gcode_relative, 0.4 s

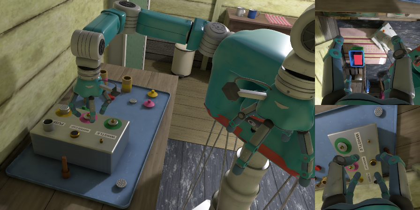R 499 -309 201, 0 -1 -100, 95 -31 1, 53, tips 0 -33 123, 33 0 123, 0 33 123, -33 0 123. L 391 153 383, 0 0 -100, 0 -100 0, 126, tips 0 73 123, 73 0 123, 0 -73 123, -73 0 123. Base. Camera 761 273 679, -55 -61 -57, -79 60 12

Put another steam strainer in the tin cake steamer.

T1 G91 G1 X-13.9 Y94.2 Z-27.7 A0.3 B0.2 C-2.3 S53.5
